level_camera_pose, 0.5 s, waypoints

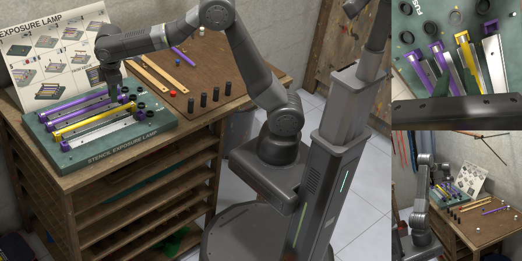R -231 1032 1356, -1 100 0, 37 1 -93, 27. Base. Camera 1135, 3 65 76, 100 -5 0
R442758589499600500537501407027 B500500500

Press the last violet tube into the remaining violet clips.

R468761629500600500482500402020
